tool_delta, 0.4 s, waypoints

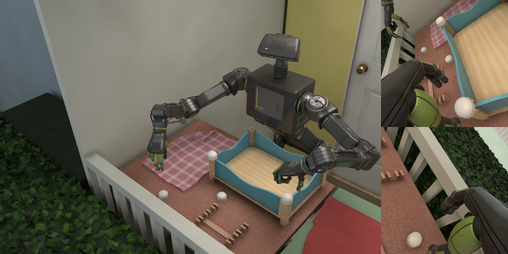R -190 1076 1264, 1 100 -3, -21 -3 -98, 64, tips 15 7 125, 24 86 125, 6 86 125, -10 40 66, -21 40 60. L 317 1049 1068, -3 100 2, 80 3 -60, 64, tips 15 -7 125, 23 -86 125, 6 -86 126, -10 -40 66, -21 -39 59. Base. Camera 1281, -4 58 82, 100 6 0

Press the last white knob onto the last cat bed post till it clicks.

R481509639499499501501t500500500i500500500m500500500r500500500l500500500 L500500500500500500499t501501500i500500500m500500500r500500500l500500500 B500500500
